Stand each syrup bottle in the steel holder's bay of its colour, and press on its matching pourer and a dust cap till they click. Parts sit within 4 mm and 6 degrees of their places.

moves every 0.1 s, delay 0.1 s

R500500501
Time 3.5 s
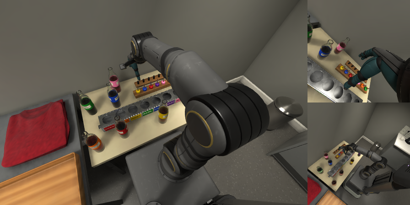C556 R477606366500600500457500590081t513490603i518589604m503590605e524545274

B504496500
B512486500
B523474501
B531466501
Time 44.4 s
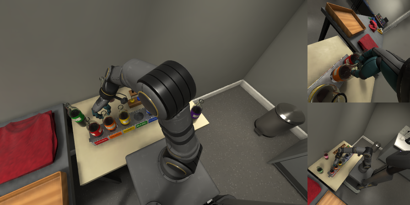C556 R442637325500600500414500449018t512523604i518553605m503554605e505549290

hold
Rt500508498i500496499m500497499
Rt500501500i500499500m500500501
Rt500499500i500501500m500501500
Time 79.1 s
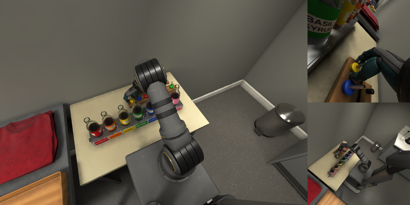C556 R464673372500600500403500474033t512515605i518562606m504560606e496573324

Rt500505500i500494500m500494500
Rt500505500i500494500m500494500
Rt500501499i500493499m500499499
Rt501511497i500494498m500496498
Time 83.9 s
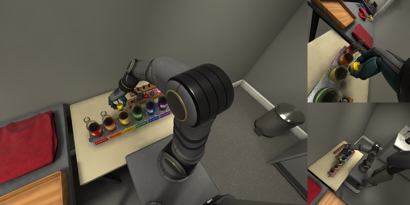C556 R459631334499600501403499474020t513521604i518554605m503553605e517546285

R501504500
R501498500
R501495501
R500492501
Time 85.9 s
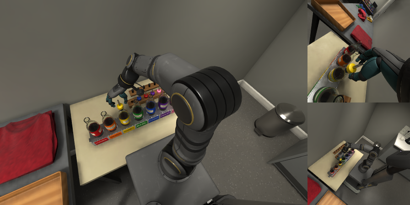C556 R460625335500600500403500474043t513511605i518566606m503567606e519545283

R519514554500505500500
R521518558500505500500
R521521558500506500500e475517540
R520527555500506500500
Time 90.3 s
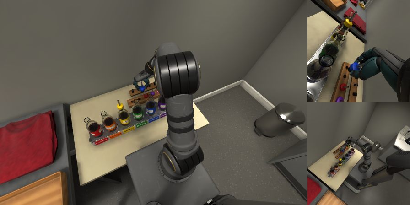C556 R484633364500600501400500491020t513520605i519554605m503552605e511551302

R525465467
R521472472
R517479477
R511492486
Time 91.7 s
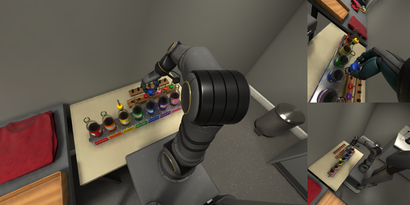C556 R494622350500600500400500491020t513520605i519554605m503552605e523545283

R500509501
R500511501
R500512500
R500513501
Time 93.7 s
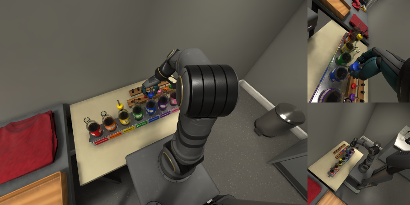C556 R495629350500600500400500491021t513519605i518553605m503552605e521546287

hold
hold
R500501500t502521494i499487496m501493498
R501504500t500507499i500495499m500498499
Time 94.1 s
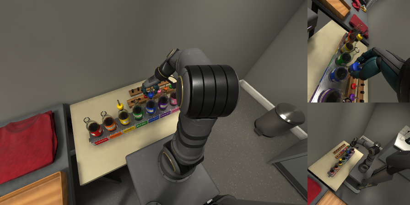C556 R494629350500600500400500491021t513519605i518553605m503552605e521546287

Rt500499500i500501500m500501500
Rt500499500
R500499501t500499500i500502500m500502500
R500497501t500498500i500502500m500502500
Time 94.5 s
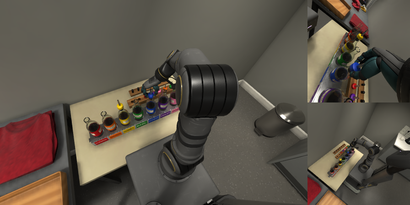C556 R495630350500600500400500491025t513517605i518556606m502554605e521546287

R500489501t500495499i500506499m500507499
R500482502t500492499i499511499m501514499
R497490511500499500500t500491500i499513500m501517500
R494507523500497500500t500495500m501510500
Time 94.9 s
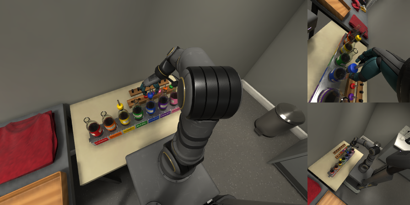C556 R494626351500600500400500491044t513510604i518566605m503567605e521546287

R491526533500495500500i500504500
R490537539500494500500e468519552
R489542541500494500500m500500501
R489543541500493500500
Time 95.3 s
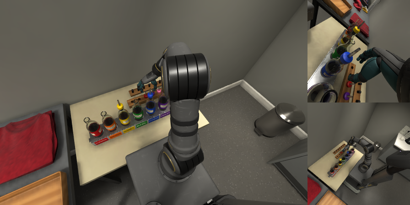C556 R491637364500600500401500484050t513508604i518570605m504571605e511552304

R489542540501493500500
R490540538501493500500
R491536533501495500500
R493531527501497500500
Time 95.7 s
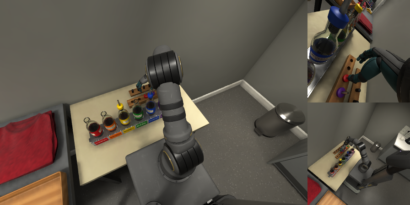C556 R487651377500600499403500475050t512508604i518570605m504571606e505564320

R496525518501498500500
R498519510
R500512504
R500505501
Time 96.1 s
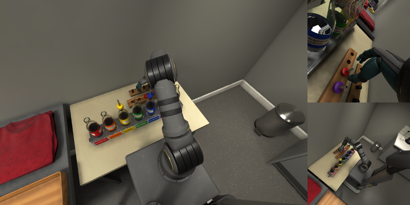C556 R486659382500600500404500474050t512508604i518570605m504571606e504571326

hold
hold
R500512500t500504500i500497500m500497499
R501525500t500506500i500495500m500495499
R501535500i500495500m500495500e496519512
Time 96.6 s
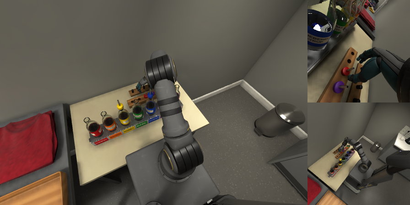C556 R486660382500600500403501474049t513509604i518570605m504570605e504571326

R501534500t500505500i500495500m500495500
R500526500t500504500i500495500m500496500
R500515500t500504500i500495500m500495500
Rt500503500i500495500m500495500
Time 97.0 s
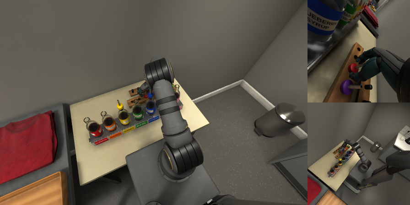C556 R486672382500600500404500474035t513515604i518562605m504564605e503578330

Rt500504500i500495500m500495500
Ri500495500m500495500
Rt500504500i500495500m500495500
Rt500499500i500499500m500495500
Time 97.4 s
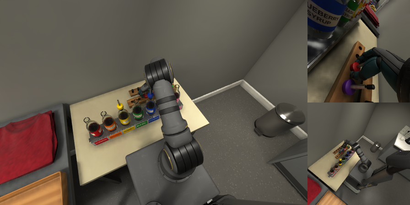C556 R486673382500600500403501474026t513519604i518557605m504557605e503578331

Rm500495500
Rt500501500i500498500m500501500
Rt501512498i500492498m500498499
R501500500t502520495i500488496m500496498
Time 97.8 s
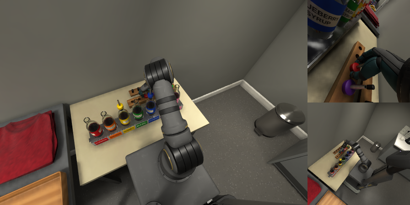C556 R486673382500600500403501474024t513519604i518555606m504555605e503578331

R501499500i499488496m500495498
R500493500t501518495i499487496m500494498
R500485500
R499473499
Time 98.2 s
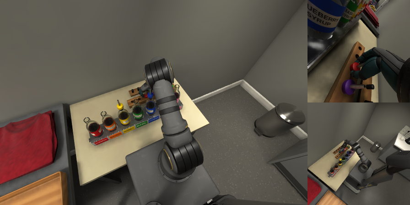C556 R486671382500600500403500474021t512520604i518555605m503554605e503577330

R497464498t502518495
R488457492
R477455485
R464459477e490472469
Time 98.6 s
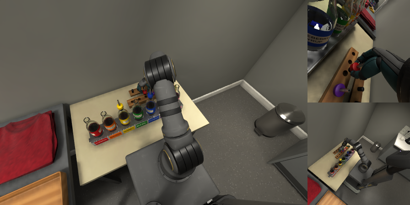C556 R482657379500600501403501474021t512520604i518555605m503554605e503568323

R454465471t502521494i499486496m501494498e488474468
R449471467t503523492i499484494m501493497e489477467
R448473466t503526491i499483494m500492497e493479468
R450474464t503525491e496482469
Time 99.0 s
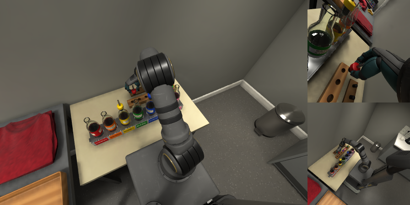C556 R467647370501600501403501474021t512521604i517555605m504554605e500561314

R451474462e499483469
R453473459i500482493e502483469
R456473456e505484469
R460473453e508485470
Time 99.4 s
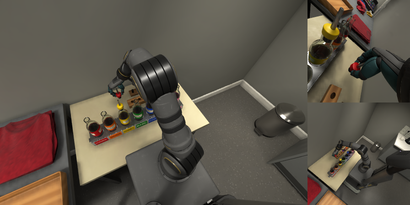C556 R448636354501600501403501474020t512521604i519555606m503554605e500553300

R462474451
R465474449
R467474448
R470475449
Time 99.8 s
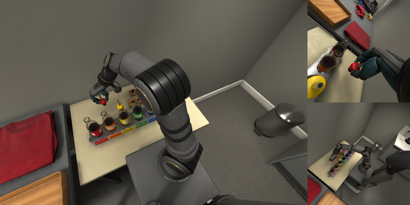C556 R435627336501600501403501474020t512521604i519554605m503553605e504549290

R472476451
R476480458
R480485465
R488496478
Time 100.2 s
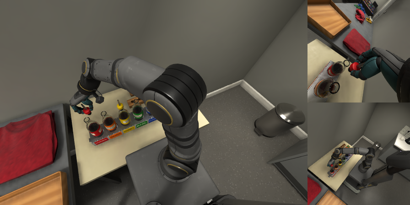C556 R425620320501600501403501474020t512521604i519554605m503553605e508547285

R494505489
R499508497
hold
hold
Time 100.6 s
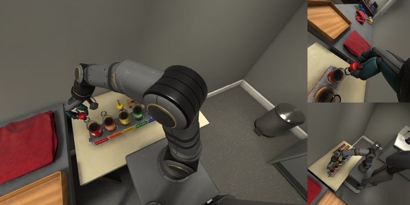C556 R424621317501600500403501474020t512521604i519554605m503553605e508547284

hold
R501503502
R501506503
R502509503
R501509502
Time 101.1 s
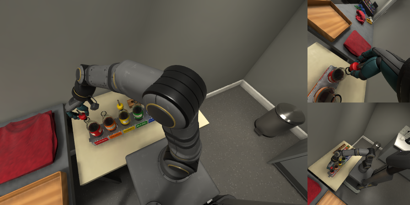C556 R424623317500600500403501474020t512521604i519554605m503553605e507547285

R501510501
R501512501
R501513501t504525492i497482493m501492497
R501514501
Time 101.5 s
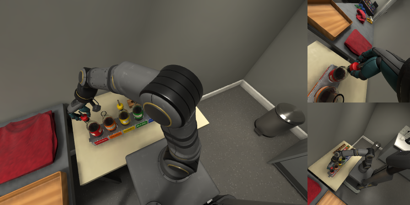C556 R424626317500600500403500474020t512521604i519554605m503553605e506547285

R501513501
R501512501
R501513501500500500500
R501514501
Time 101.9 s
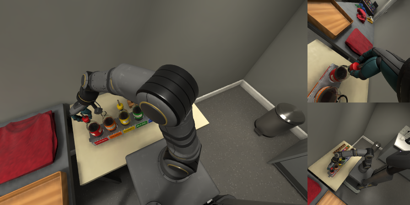C556 R424630317500600501403500474020t513521604i517555605m503553605e504548286

R502514501t502525491i500483494m501493497
R502514501
hold
R501512501
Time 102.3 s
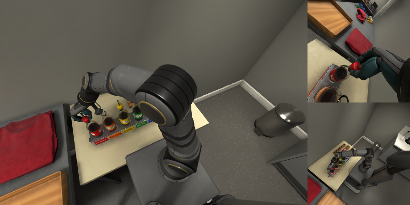C556 R423631318499600501403499474020t514521604i517555605m503553604e504548287

R501506501
R502501501
R502497501
R502494501
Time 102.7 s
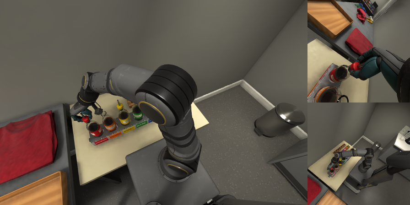C556 R424630317500600501403500474021t514521604i517555605m503553604e504548286

R501494501
hold
hold
hold
